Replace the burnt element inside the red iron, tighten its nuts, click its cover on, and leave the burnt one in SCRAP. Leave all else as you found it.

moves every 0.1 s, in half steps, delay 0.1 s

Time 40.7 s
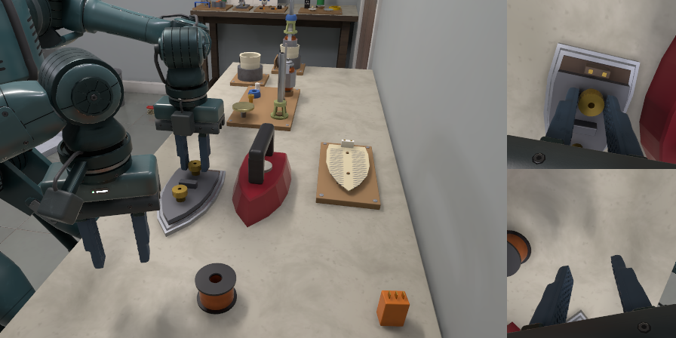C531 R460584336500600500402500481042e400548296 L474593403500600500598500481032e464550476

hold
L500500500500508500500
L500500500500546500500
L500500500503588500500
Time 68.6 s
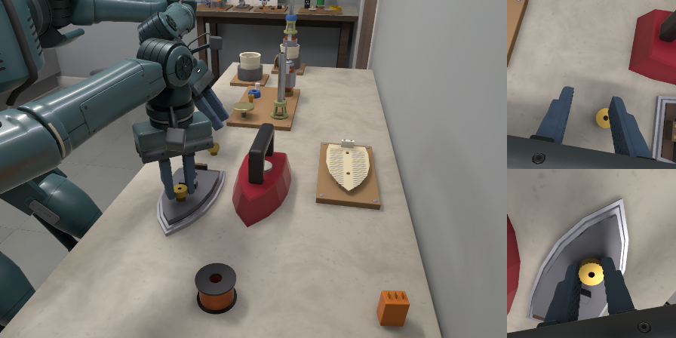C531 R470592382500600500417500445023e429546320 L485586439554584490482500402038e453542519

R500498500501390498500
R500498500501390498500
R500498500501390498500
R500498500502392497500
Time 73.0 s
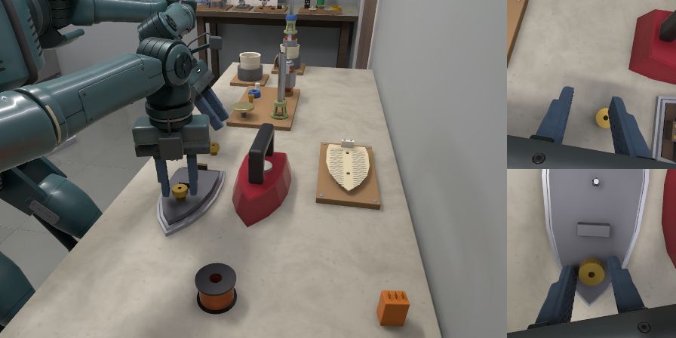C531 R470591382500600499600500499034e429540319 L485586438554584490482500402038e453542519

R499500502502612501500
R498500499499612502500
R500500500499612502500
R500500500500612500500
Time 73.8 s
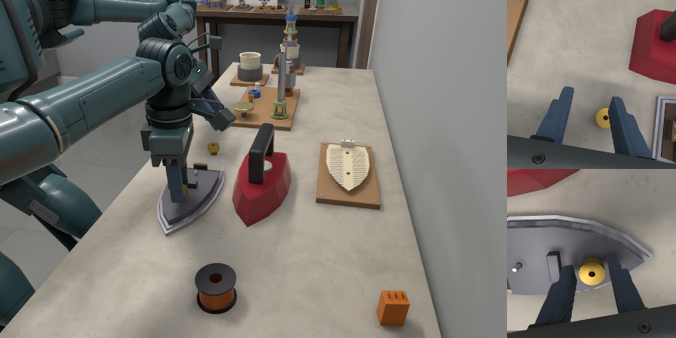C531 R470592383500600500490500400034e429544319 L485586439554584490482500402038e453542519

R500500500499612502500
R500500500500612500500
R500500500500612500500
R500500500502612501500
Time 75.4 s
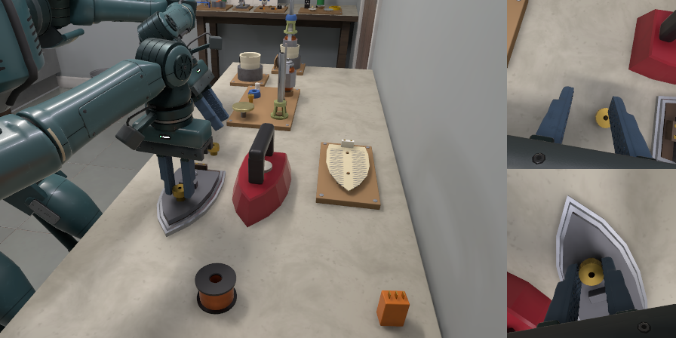C531 R470591382500600501404500528023e428548320 L485586438554584490482500402038e453542519

R500498500500464500500
R500498500498432499500
R500498500498406499500
R500498500500394497500
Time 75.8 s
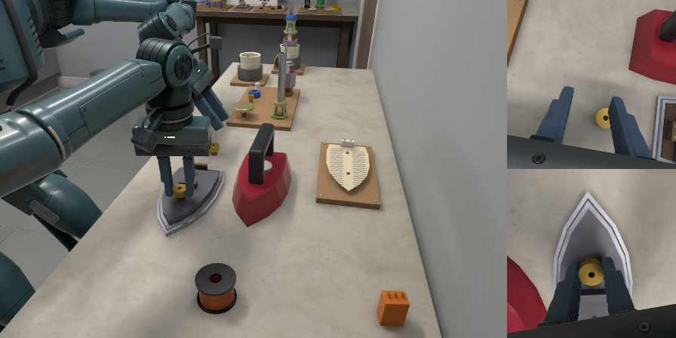C531 R470591382500600500400500491023e428547320 L485586438554584490482500402038e453542519

R500498500501392498500
R500498500501390498500
R500498500501390498500
R500498500500390497500
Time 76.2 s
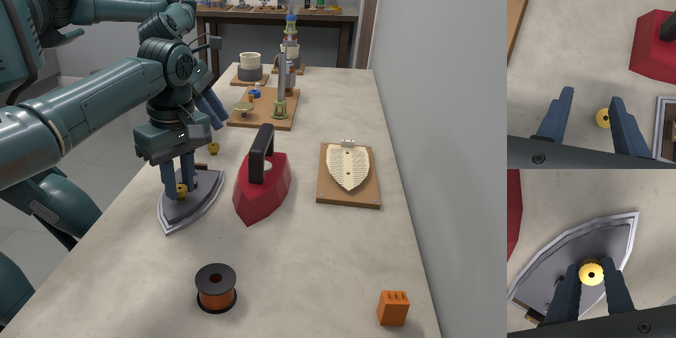C531 R470591382499600500437499422023e429545320 L485586439554584490482500402038e453542519

R500498500500390497500
R500498500501390498500
R500498500501392498500
R500498500501392498500
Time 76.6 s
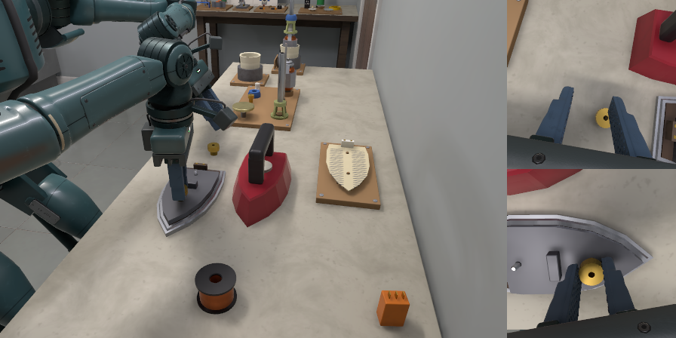C531 R470591382500600499513499401023e429543320 L485586439554584490482500402038e453542519

R500498500501390498500
R500498500501390498500
R500498500501390498500
R500498500501390498500
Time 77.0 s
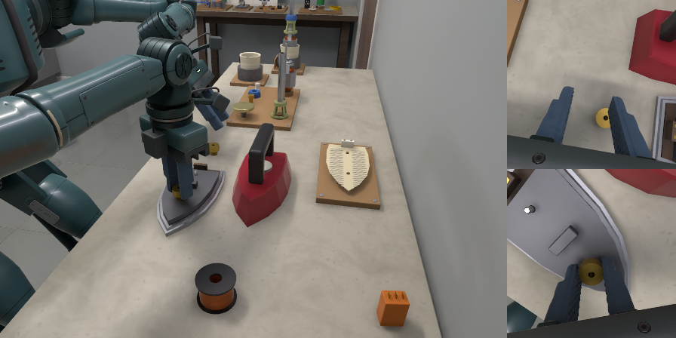C531 R470591383500600499581500441023e429542319 L485586438554584490482500402038e453542519

R500498500501390498500
R500498500501390498500
R500498500500390497500
R500498500500392497500
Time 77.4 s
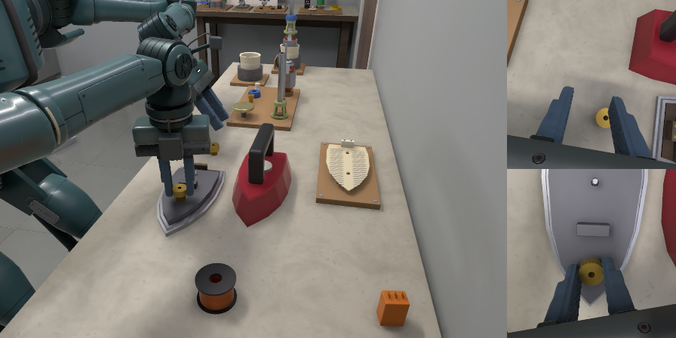C531 R470591383500600500598500518023e429540319 L485586438554584490482500402038e453542519

R500498500500392497500
R500500500500390497500
R500500500500390497500
R500500500500390497500
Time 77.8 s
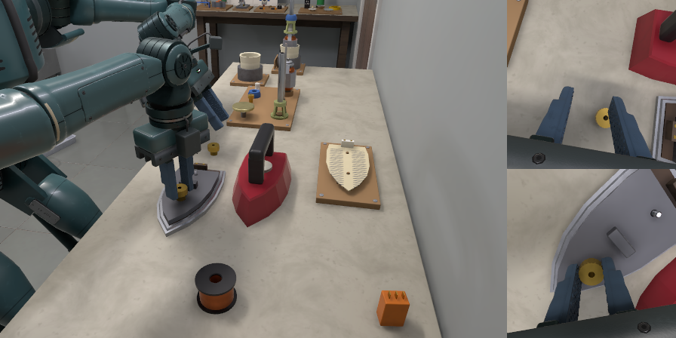C531 R470591382500600500555500584023e429539319 L485586438554584490482500402038e453542519

R500500500501390498500
R500500500501390498500
R502500501501392498500
R502500501501392498500
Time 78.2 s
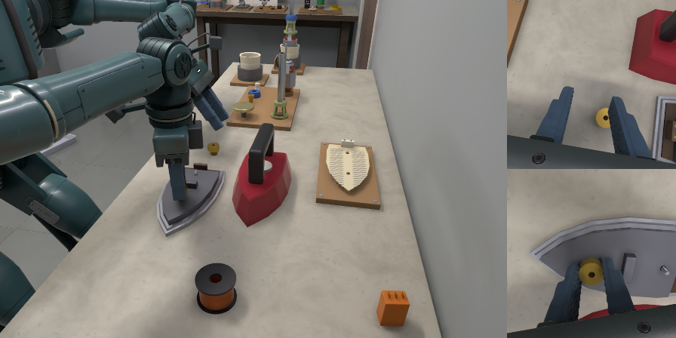C531 R470591382500600500477500597023e429538319 L485586439554584490482500402038e453542519

R502500501501398498500
R502500501501434498500
hold
R502500501501496498500
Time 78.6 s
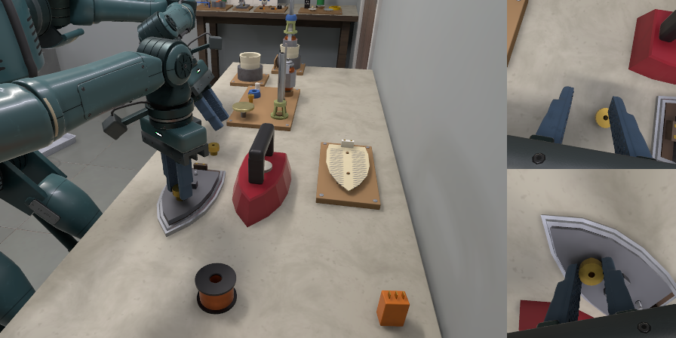C531 R470591382500600500427500568023e429537319 L485586438554584490482500402038e453542519

hold
R502500501501500498511
hold
R500500500500502500500
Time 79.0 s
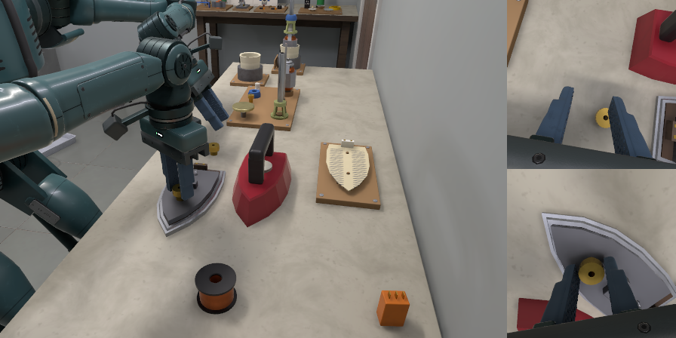C531 R470591383500600500426500567032e429537319 L485586439554584490482500402038e453542519

hold
R500500500500508500500
R500500500500546500500
R500500500502588501500e500498500
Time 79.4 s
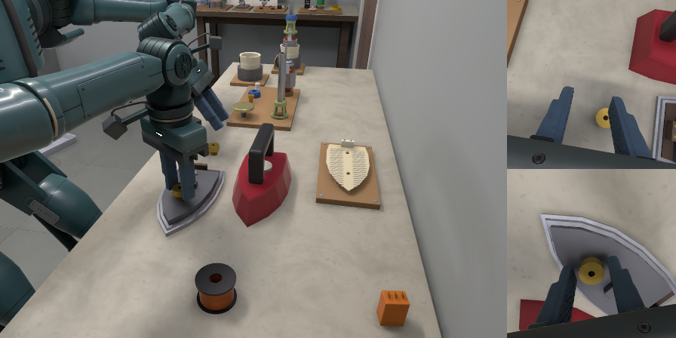C531 R470591383500600500431500572034e429537319 L485586439554584490482500402038e453542519

R500500500502608501500
R500500500499612502500
R498500499499612502500
R500500500502612501500
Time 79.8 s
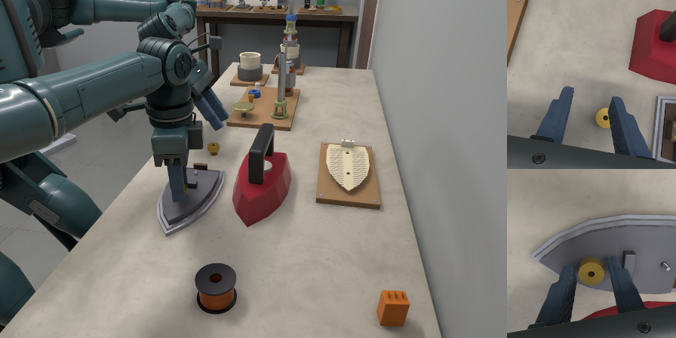C531 R470591383500600500503500600034e429537319 L485586438554584490482500402038e453542519

R500500500502612501500
R500500500500612503500
R500500500499612502500
R500500500500612500500
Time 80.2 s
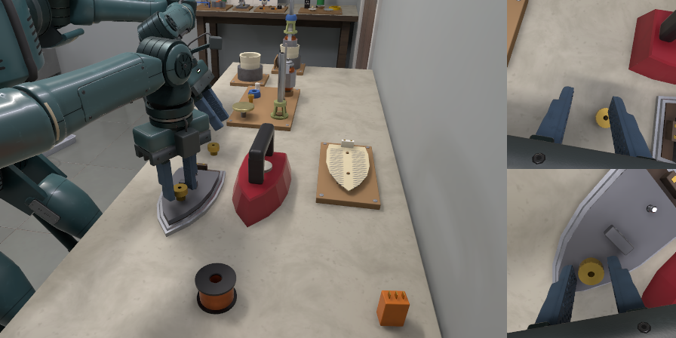C531 R470591382500600500575500566034e429539319 L485586439554584490482500402038e453542519

R500500500500612500500
R498500499502612501500
R500500500502612501500
R500500500499612502500e502498501
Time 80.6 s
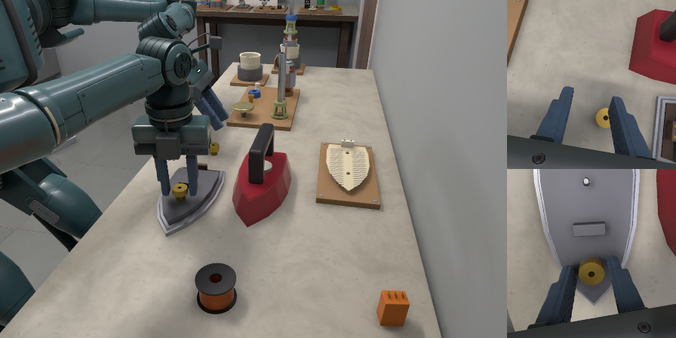C531 R470591382500600500599500489034e429540319 L485586439554584490482500402038e453542519

R500500500499612502500
R500500500500612500500
R500500500502612501500
R500502500500612503500
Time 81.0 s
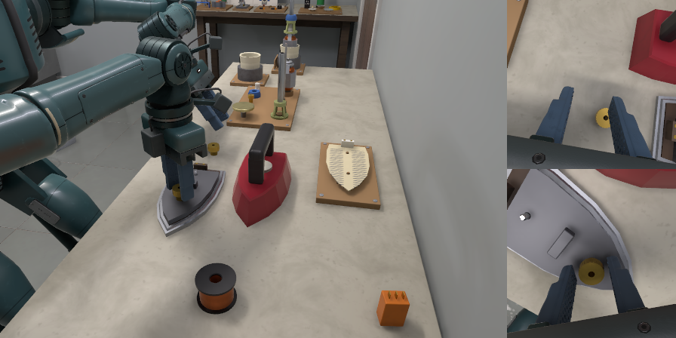C531 R470591382500600500559500419034e429541319 L485586438554584490482500402038e453542519

R500500500499614502500
R500500500500612500500
R500500500500612500500
R500500500500612503500
